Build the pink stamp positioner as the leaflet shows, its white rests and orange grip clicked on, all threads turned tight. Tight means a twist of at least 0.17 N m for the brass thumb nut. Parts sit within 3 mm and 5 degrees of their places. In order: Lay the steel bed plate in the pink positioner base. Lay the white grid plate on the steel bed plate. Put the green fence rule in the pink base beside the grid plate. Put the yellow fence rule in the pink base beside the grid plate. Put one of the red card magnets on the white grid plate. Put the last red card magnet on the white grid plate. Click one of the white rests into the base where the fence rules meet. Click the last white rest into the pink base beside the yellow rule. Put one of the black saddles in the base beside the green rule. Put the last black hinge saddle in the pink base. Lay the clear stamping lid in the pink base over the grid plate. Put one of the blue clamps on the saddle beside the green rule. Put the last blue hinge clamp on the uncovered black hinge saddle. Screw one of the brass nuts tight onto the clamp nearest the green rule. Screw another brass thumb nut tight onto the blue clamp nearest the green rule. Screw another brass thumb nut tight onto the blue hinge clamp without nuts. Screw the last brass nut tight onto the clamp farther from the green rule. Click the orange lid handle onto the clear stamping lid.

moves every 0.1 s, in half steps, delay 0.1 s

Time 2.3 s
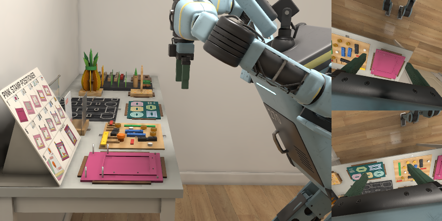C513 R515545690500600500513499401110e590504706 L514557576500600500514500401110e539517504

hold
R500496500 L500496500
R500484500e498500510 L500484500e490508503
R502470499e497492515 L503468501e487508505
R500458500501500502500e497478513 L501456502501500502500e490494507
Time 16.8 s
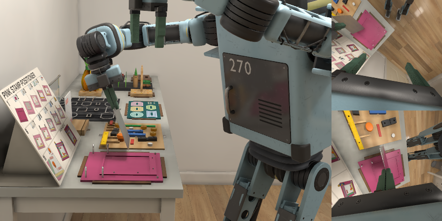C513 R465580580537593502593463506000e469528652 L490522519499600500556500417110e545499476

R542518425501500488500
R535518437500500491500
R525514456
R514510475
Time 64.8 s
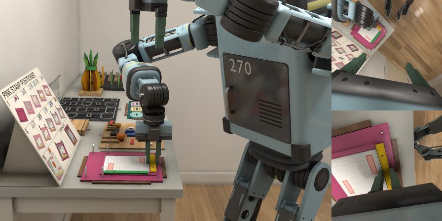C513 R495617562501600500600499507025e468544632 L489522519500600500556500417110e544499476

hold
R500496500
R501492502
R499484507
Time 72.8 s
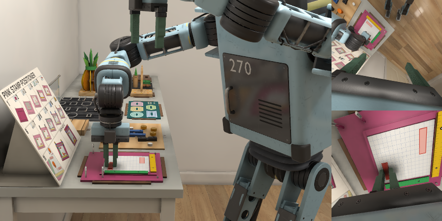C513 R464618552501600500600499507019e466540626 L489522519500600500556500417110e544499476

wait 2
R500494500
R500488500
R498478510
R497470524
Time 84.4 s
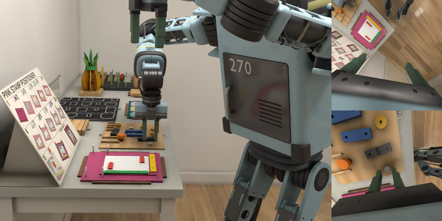C513 R490614608500600500600500506028e486527678 L489522519500600500556500417110e545499476

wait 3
R499504498
R497510499
R498518501
R501520502499498498500
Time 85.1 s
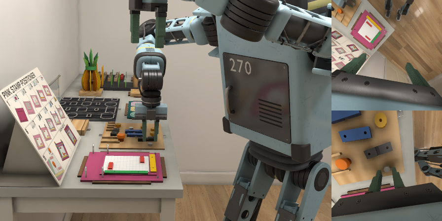C513 R490615608500600500600500506028e486528678 L490522519500600500556500417110e545499476

R503516501
R500510500500500500500
hold
hold
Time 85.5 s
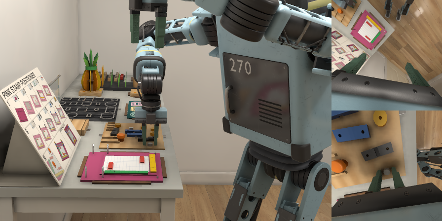C513 R490619608501600500600499507028e485529677 L490522519500600500556500417110e545499476

R500500500500500500472
hold
hold
hold
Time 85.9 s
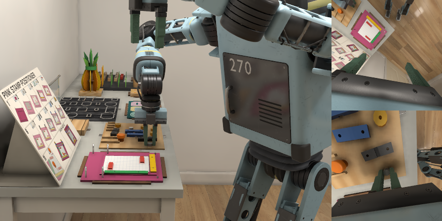C513 R490619608501600500600499507017e485529677 L490522519500600500556500417110e545499476

hold
R500496500
R499490498
R501480493
R503472483
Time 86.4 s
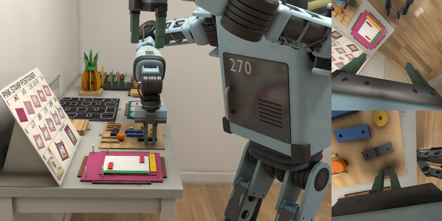C513 R490618608500600500600500507017e485529677 L489522519500600500556500417110e545499476

R505470466
R508472444e464510455
R509478424
R509484408
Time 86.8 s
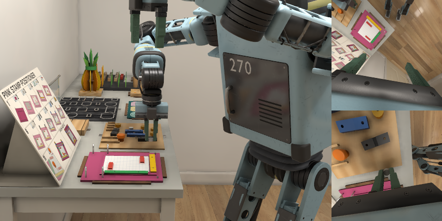C513 R491612601500600500600500507017e481529672 L490522519500600500556500417110e545499476

R513490402
R514494399
R512498400e463524391
R511498398
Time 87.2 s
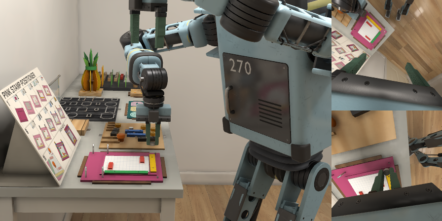C513 R494609580501600500600499507017e471536651 L489522519500600500556500417110e545499476

R512500400
R514502399
R513504402498500501500
R512508404
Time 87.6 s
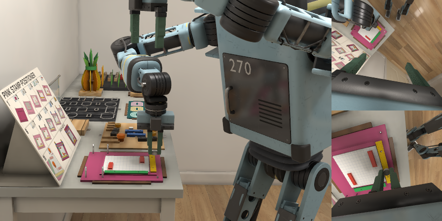C513 R497609557501600500600499506017e466541627 L489522519500600500556500417110e544499476

R509512417
R508516436e509508435
R506516459
R503516479
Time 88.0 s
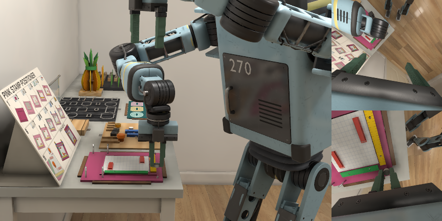C513 R499611539501600500600499507017e468544609 L489522519500600500556500417110e544499476

R501514493
R499508498
hold
hold
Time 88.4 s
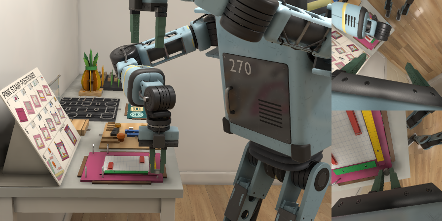C513 R499614536501600500600499506017e469546607 L489522519500600500556500417110e544499476

hold
R500500500
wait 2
R502504499
R502506499
R503510501
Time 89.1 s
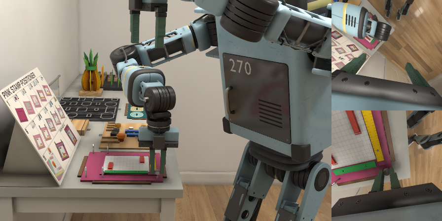C513 R500615536501600500600499507017e469546606 L490522519500600500556500417110e544499476

R503514501
R502516499
R500512500
R500508500
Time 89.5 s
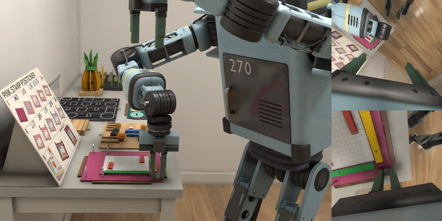C513 R500618536501600500600499506017e469547606 L489522519500600500556500417110e544499476

R500506500
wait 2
R500510500
R500512500
R498518501
R498524501
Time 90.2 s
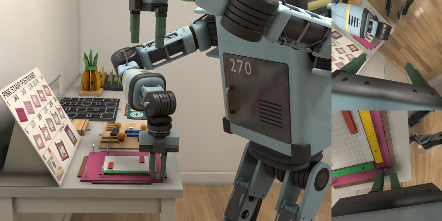C513 R500618536501600500600499506017e470548606 L490522519500600500556500417110e544499476

R500526500
R500528500
hold
R500526500502500499500
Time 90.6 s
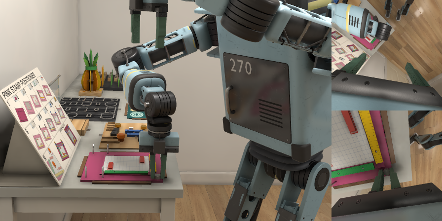C513 R500618536500600499600500506017e470548606 L490522520500600500556500417110e544499476

hold
hold
R501522502
R501518502
R500512500
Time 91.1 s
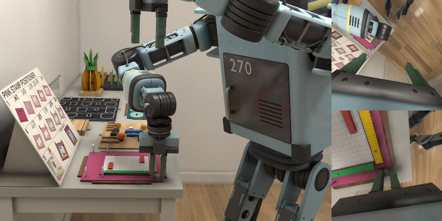C513 R500619536500600500600500506017e470548606 L490522520500600500556500417110e544499476

R500508500
R500504500
R500500500500500500510
R500500500500500500508
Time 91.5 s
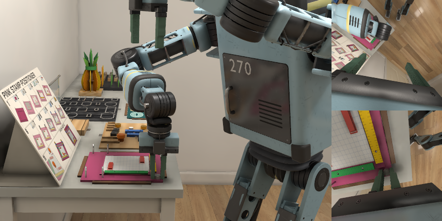C513 R500618536501600500600499506017e470548606 L490522519500600500556500417110e544499476

hold
hold
hold
R500496500
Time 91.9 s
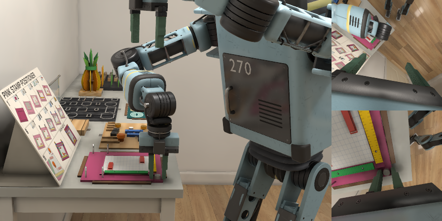C513 R500618536501600500600499506025e470548606 L490522519499600500556500417110e544499476

R500492500
R500488500
R501488502
R501490502
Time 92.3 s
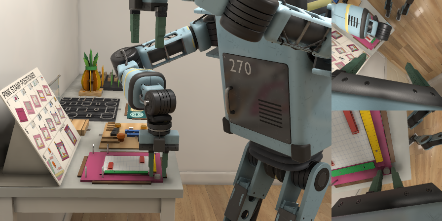C513 R500616536501600500600499506025e469547606 L490522519499600500556500417110e544499476

R500492500
R500496500
hold
R500502500500500500482
